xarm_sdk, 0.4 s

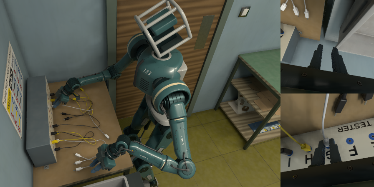R 608 -229 64, 66 0 -75, 0 100 0, 12. L 453 318 162, 68 0 -73, 0 100 0, 22. Base. Camera 482 843 1176, -28 -65 -70, -94 32 8
right.set_servo_cartesian([607.7, -229.3, 64.5, -179.7, 41.0, -179.8])
right.set_gripper_position(92)
left.set_servo_cartesian([453.3, 318.2, 162.1, -180.0, 42.8, 179.9])
left.set_gripper_position(169)
base.move(0.0, 0.0, 0.0)

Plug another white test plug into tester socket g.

right.set_servo_cartesian([628.1, -228.3, 64.4, -179.6, 42.2, -179.8])
right.set_gripper_position(0)
left.set_servo_cartesian([453.9, 318.3, 161.8, -180.0, 42.7, 179.9])
base.move(-0.2, 0.0, 0.0)
